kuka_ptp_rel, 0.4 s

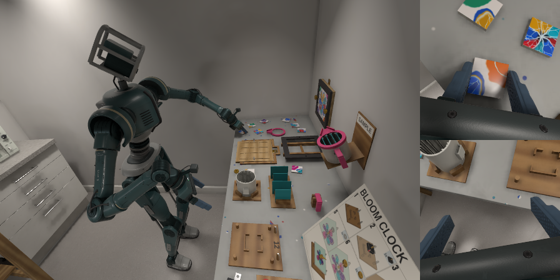R joints -2 45 14 123 -122 85 -8, 432 -342 162, 53 24 -82, 42 -91 0, 110. L joints 47 53 -71 89 -152 69 88, 538 389 20, 44 37 -82, 64 -76 0, 49. Torso joints 487. Base. Camera 651 -876 751, -24 82 -52, 97 18 -16

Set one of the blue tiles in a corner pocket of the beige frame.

L: PTP_REL {A1 3.18, A2 3.46, A3 2.04, A4 7.11, A5 3.91, A6 3.64, A7 -5.08}
L: GRIP(46.0)
